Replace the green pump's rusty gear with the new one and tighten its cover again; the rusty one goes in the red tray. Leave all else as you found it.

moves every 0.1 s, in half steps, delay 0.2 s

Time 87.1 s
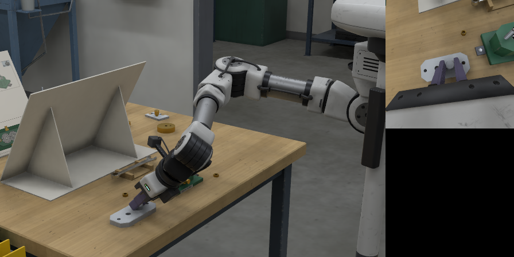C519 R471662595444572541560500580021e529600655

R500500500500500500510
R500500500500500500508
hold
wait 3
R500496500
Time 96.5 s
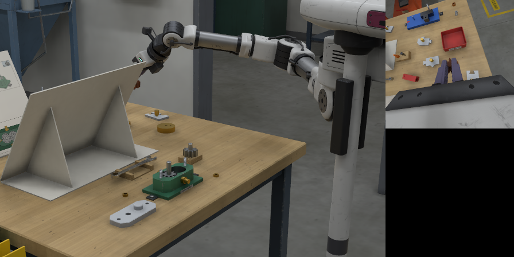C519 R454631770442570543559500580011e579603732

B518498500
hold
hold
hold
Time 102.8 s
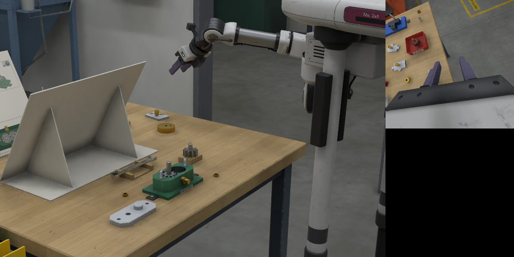C519 R495632793449569551570500571045e609604745

R577504500498504499500
R549504499
R523502500
hold
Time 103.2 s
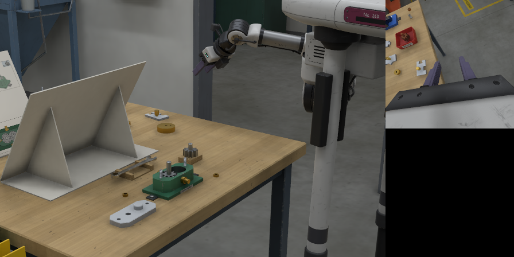C519 R513632793450569553573500568045e627606739

hold
hold
B498501500
B495505500
B489510500
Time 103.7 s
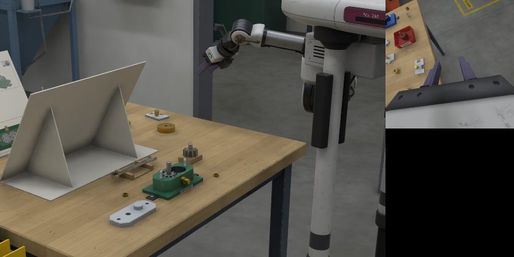C519 R515632793451569552573500568045e630606738

B484515500
B478520501
B473525501
B468530500
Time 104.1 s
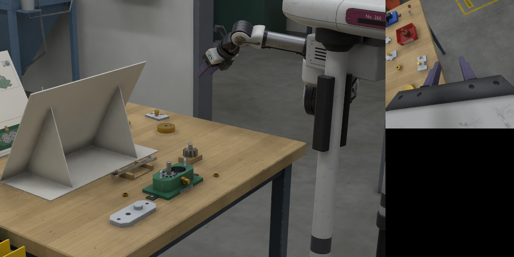C519 R515632786451569552573500568045e630606733

B465533500
B461536501
B458539501
B455542501
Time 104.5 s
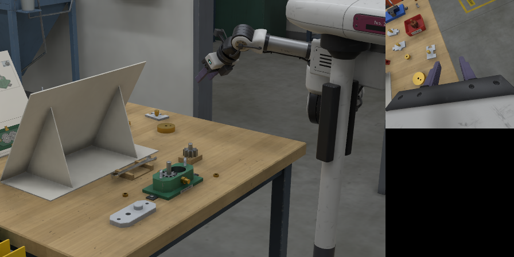C519 R514632767450569552573500569045e629606716

B454543501
B453544501
B453545500
B453544500
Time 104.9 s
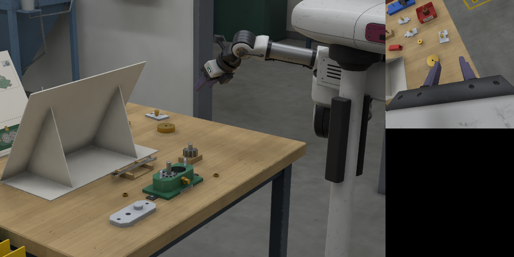C519 R513632741450569552573500569045e628606690

B454543501
B455541501
B457540501
B461537501
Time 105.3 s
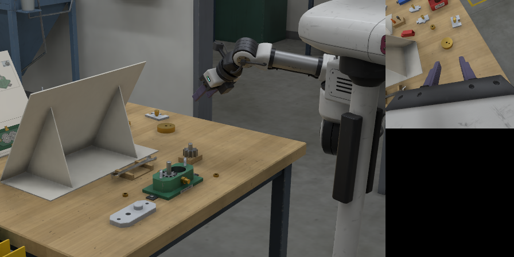C519 R512632714450569552572500569045e627606663

B465533501
B469529500
B473525500
B478521500
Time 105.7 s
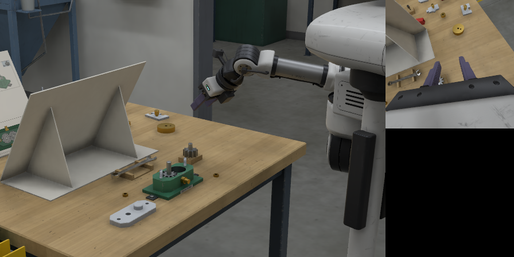C519 R510632691450569552572500569045e626606640

B483516501
R499502502 B489510500
B494505500
hold
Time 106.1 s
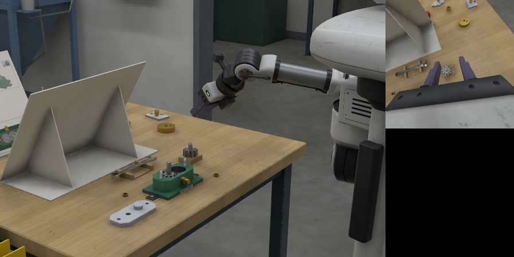C519 R510632679450569552572500569045e626606627

hold
hold
hold
R479516497500492500500
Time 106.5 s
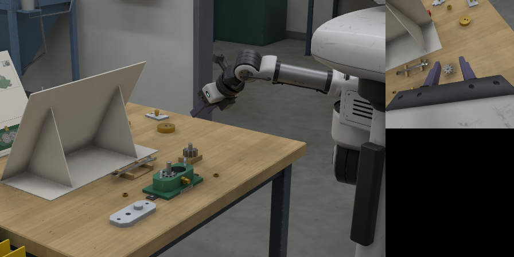C519 R510632678450569552572500569045e625606625

R460534492501482498500
R459552491499478497500
R473556495498478499500
R488548497498484499500
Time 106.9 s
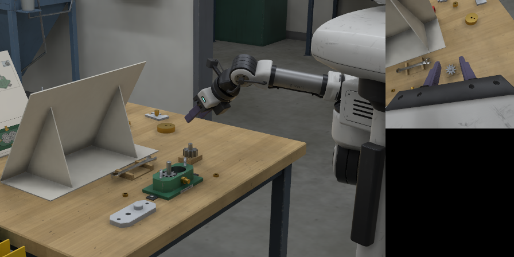C519 R505637677447570548566500575045e623608626

R495534497500490500500
R498524499
R500518500
R502510501
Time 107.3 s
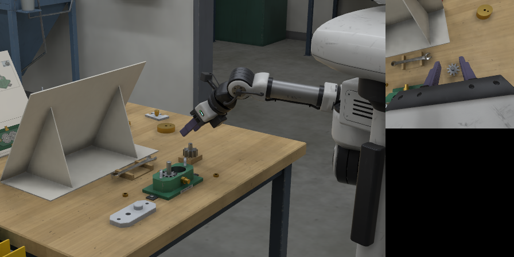C519 R502646677442570542558500581045e622614627

hold
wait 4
R499500502
hold
hold
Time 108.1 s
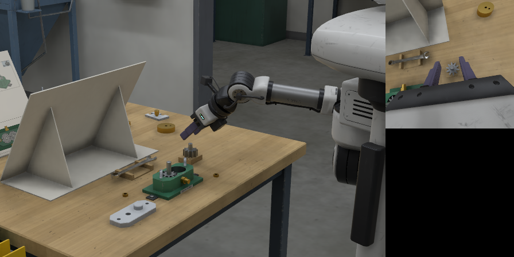C519 R502648677442570542558500581045e622615627

hold
R503510499500500500481
R504520498
R504526498
R501524498
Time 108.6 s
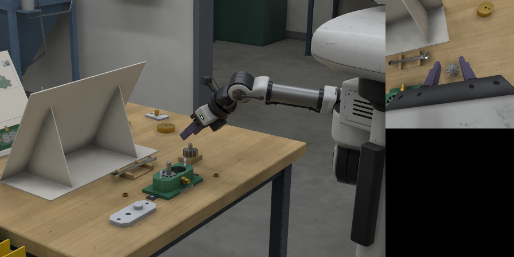C519 R502649677442570542558500581045e622616627

R500522500
R500520500
R500512500
hold
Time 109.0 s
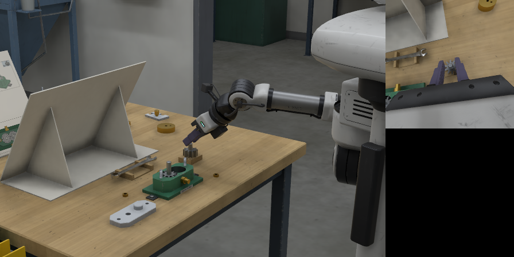C519 R503654677442570542558500581026e623619626

hold
R500500500500500500474
hold
hold
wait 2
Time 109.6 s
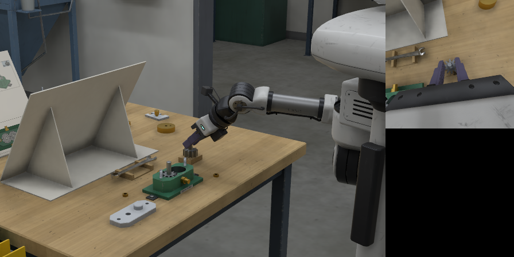C519 R503655677442570542558500581026e623620626

hold
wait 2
R500488500
R500470500
R500442500
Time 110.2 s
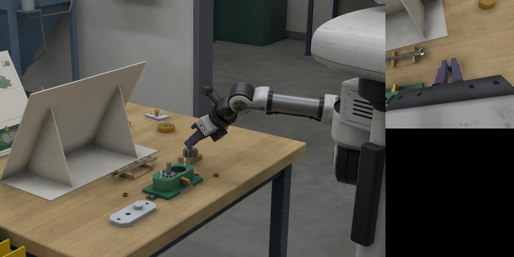C519 R503655677442570542558500581011e623620626

R500422493
R494420468
R488430439
R481458411500502500500
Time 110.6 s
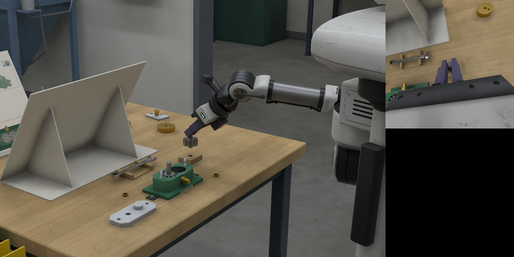C519 R503645676443571542558500581011e622614627

R478484398
R476500392
R477502391
R478510393e472486508
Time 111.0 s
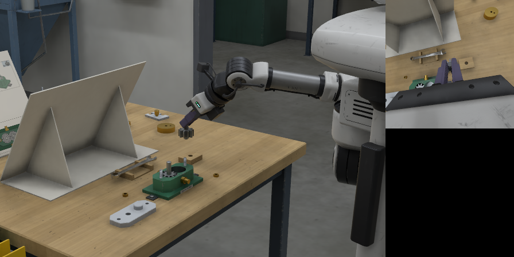C519 R499635660443570542559500580011e621607627

R481520407e469494509
R487534443e477508507
R496540479e493518503
R499536497
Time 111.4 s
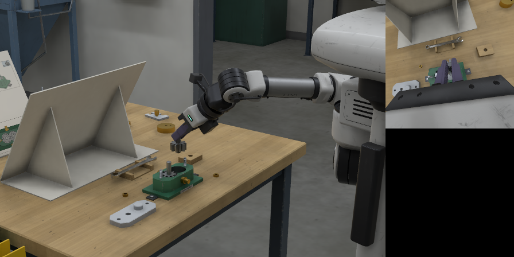C519 R494637638443570543559500580011e616605629

R500526500
R500514500
R500504500500502500500
hold
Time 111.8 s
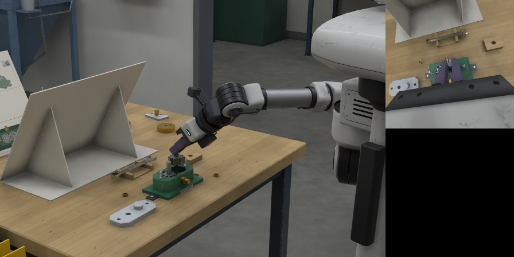C519 R493645636443570542559500581011e615609629

R500498500
R502500501
R503504502
R506508501500498500500
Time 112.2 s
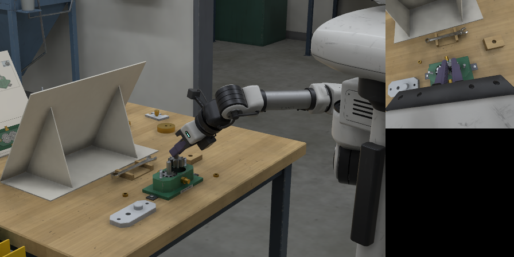C519 R493645635443570543560500580011e615609629

R504512500
R503514499
R500514500
R500512500
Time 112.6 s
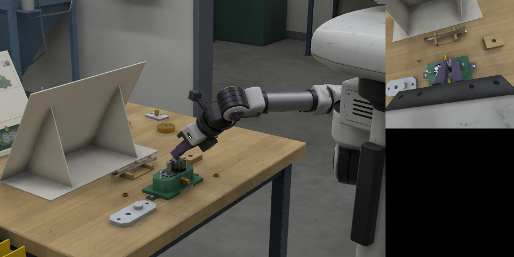C519 R494647636443570542559500581011e616610629

hold
hold
R500500500
hold
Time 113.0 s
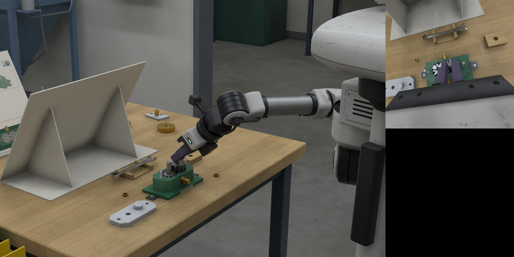C519 R494649636443570542559500581011e616612629

hold
R500506500
R500514500
R500518500
R500516500
hold
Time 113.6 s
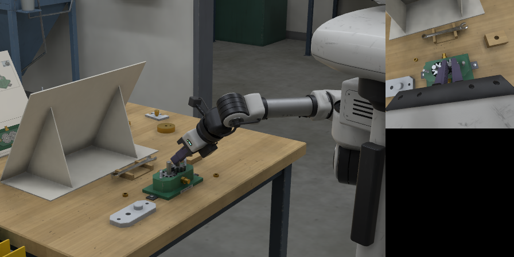C519 R494651636443570542559500581011e616613629

hold
hold
R500502500500500500513
hold
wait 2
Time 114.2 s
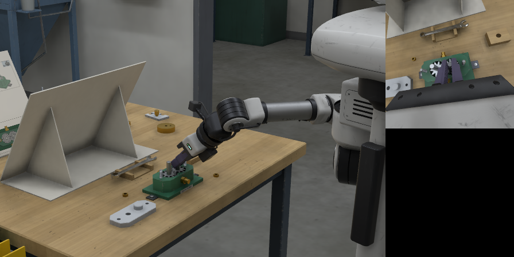C519 R494653636443570542559500581011e616614629

hold
hold
R500482500
R500450500
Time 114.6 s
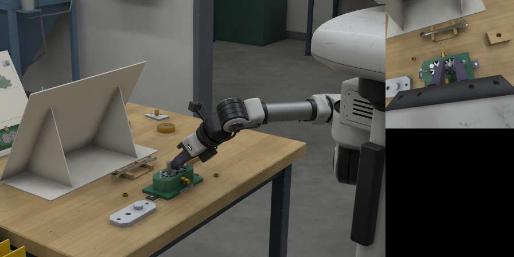C519 R494653636443570542559500581024e616614629

R494432487
R482434464e468450506
R469454439498500499516
R458480419
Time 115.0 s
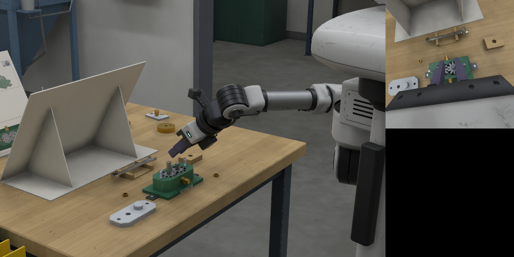C519 R493643634443570542559500580024e615610629

R451498407
R448504403499500497500
R451504403
R451506403
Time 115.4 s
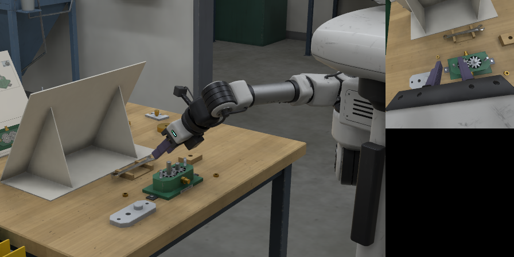C519 R484639617443571542559500580040e601603632

R456522415
R467548435
R480562460498500499500
R491556483
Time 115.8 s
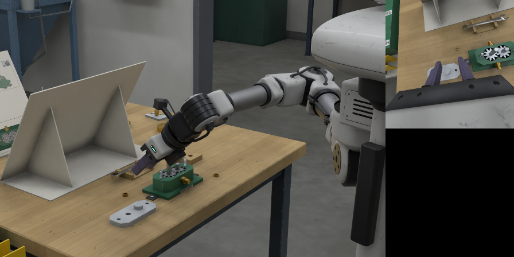C519 R474643598444572542559500580040e578601632

R498542496
R501530498e500506500
R501518498e500500500
R502508501e503504502
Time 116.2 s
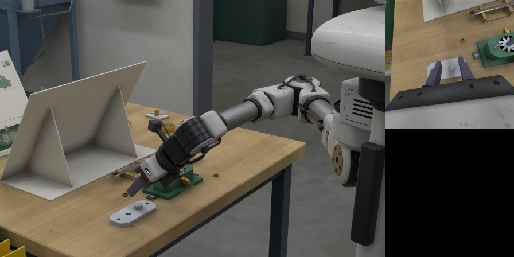C519 R472653595444572541560500580040e571606632

hold
hold
hold
R496514500500500500492
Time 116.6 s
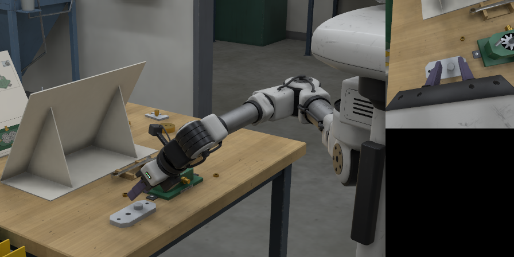C519 R472655595444572541559500580040e571607632

R494528499
R497534498
R500528500500498500500
R500516500
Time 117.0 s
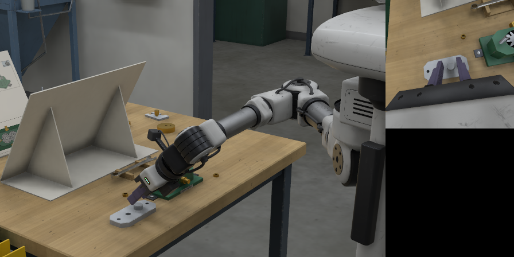C519 R471659595444572541559500580032e570608632

hold
hold
R500500500500500500468
hold
hold
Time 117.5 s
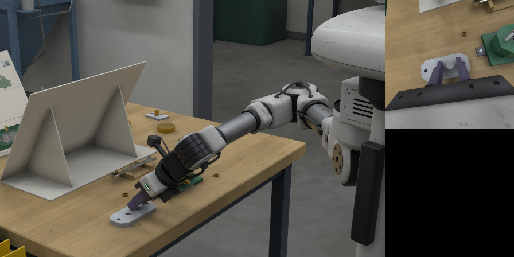C519 R471662595444572541559500581032e570611632

hold
hold
hold
hold
hold
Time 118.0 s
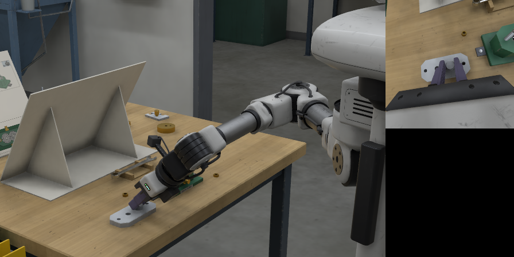C519 R471662595444572541559500581021e570611632

R500470500
R502438501
R502412501
R505404508
R515414530
